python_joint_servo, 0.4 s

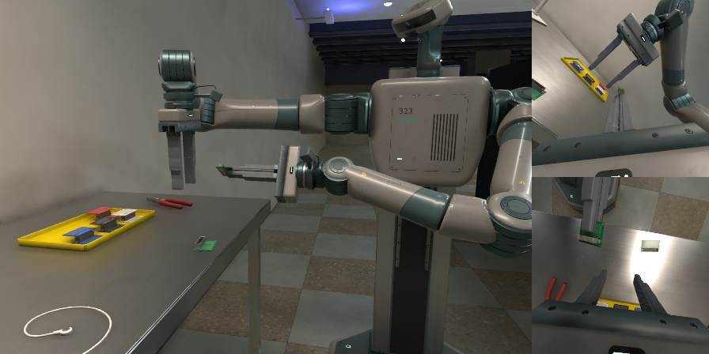R joints 83 83 -65 107 95 -108 109, 461 -557 121, -2 1 -100, 99 11 -1, 62. L joints 59 -12 -84 98 12 -22 -75, 385 -467 136, 4 -100 0, -52 -2 85, 1. Torso joints 613. Camera 1214 -126 274, -94 -29 -17, -29 96 0
right.servo_j([1.448, 1.441, -1.139, 1.864, 1.660, -1.881, 1.898])
right.gripper.move(0.062)
left.servo_j([1.025, -0.207, -1.469, 1.708, 0.208, -0.383, -1.316])
left.gripper.move(0.001)
torso.move(0.613)

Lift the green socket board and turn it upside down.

right.servo_j([1.397, 1.263, -1.200, 1.870, 1.580, -1.783, 1.961])
right.gripper.move(0.071)
left.servo_j([1.214, -0.204, -1.637, 1.711, -0.198, -0.387, -1.720])
torso.move(0.614)
